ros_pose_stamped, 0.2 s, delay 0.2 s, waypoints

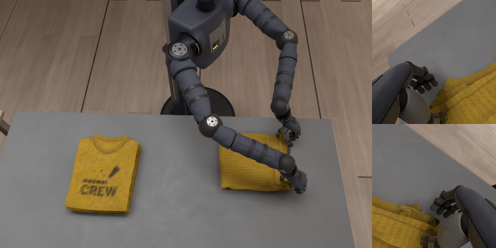R 707 -308 848, -17 -7 -98, 90 39 -19, 48, tips 15 15 124, 21 78 125, 4 78 126, -13 78 122, -28 81 109. L 592 -132 849, -10 -20 -98, -83 -52 19, 48, tips 15 -15 124, 21 -78 125, 4 -79 125, -13 -79 122, -27 -81 109. Base. Camera 646 -891 2179, -31 37 -88, 81 59 -4
right_pose: {position: {x: 0.7070, y: -0.3075, z: 0.8481}, orientation: {x: -0.546, y: -0.832, z: 0.079, w: 0.051}}
right_gripper: {position: 0.0481}
right_thumb: {thumb_x: 0.0154, thumb_y: 0.0150, thumb_z: 0.1243}
right_index: {index_x: 0.0208, index_y: 0.0783, index_z: 0.1254}
right_middle: {middle_x: 0.0038, middle_y: 0.0780, middle_z: 0.1255}
right_ring: {ring_x: -0.0128, ring_y: 0.0785, ring_z: 0.1218}
right_little: {little_x: -0.0276, little_y: 0.0809, little_z: 0.1090}
left_pose: {position: {x: 0.5917, y: -0.1319, z: 0.8489}, orientation: {x: 0.873, y: -0.475, z: 0.002, w: 0.111}}
left_gripper: {position: 0.0483}
left_thumb: {thumb_x: 0.0148, thumb_y: -0.0152, thumb_z: 0.1244}
left_index: {index_x: 0.0212, index_y: -0.0783, index_z: 0.1252}
left_middle: {middle_x: 0.0037, middle_y: -0.0788, middle_z: 0.1251}
left_ring: {ring_x: -0.0127, ring_y: -0.0789, ring_z: 0.1218}
left_little: {little_x: -0.0271, little_y: -0.0807, little_z: 0.1092}
base: {forward: 0.0000, left: 0.0000, turn_left: 0.000}

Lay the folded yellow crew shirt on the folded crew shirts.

right_pose: {position: {x: 0.7070, y: -0.3075, z: 0.8261}, orientation: {x: -0.545, y: -0.835, z: 0.068, w: 0.047}}
right_gripper: {position: 0.0484}
right_thumb: {thumb_x: 0.0154, thumb_y: 0.0149, thumb_z: 0.1243}
right_index: {index_x: 0.0208, index_y: 0.0788, index_z: 0.1253}
right_middle: {middle_x: 0.0038, middle_y: 0.0781, middle_z: 0.1255}
right_ring: {ring_x: -0.0128, ring_y: 0.0786, ring_z: 0.1217}
right_little: {little_x: -0.0276, little_y: 0.0812, little_z: 0.1090}
left_pose: {position: {x: 0.5917, y: -0.1319, z: 0.8269}, orientation: {x: 0.874, y: -0.474, z: 0.002, w: 0.110}}
left_gripper: {position: 0.0484}
left_thumb: {thumb_x: 0.0149, thumb_y: -0.0151, thumb_z: 0.1244}
left_ring: {ring_x: -0.0126, ring_y: -0.0794, ring_z: 0.1218}
left_little: {little_x: -0.0270, little_y: -0.0809, little_z: 0.1092}
base: {forward: 0.0000, left: 0.0000, turn_left: 0.001}
